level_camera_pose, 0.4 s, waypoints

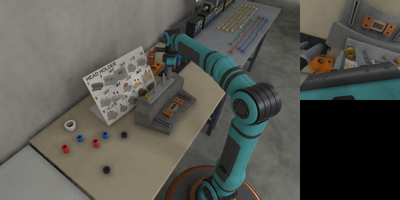R 118 765 966, 0 100 0, -10 0 -100, 30. Base. Camera 949, 0 72 70, 100 -1 0
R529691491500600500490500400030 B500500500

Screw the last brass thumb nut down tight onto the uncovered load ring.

R529696491500600500490500400021
